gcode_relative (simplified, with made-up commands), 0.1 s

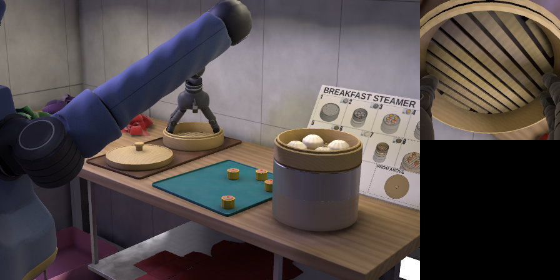R 918 -237 867, 28 13 -95, -41 91 1, 152, tips 0 -88 179, 15 86 180, -15 87 179. Base. Camera -1017 -1061 1455, 89 35 -28, 37 -93 0

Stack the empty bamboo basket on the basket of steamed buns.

G91 G1 X-0.7 Y0.3 Z3.3
M100 (thumb) 0.0 -1.1 0.0
M100 (index) 0.0 1.0 0.3
M100 (middle) 0.0 0.9 0.2
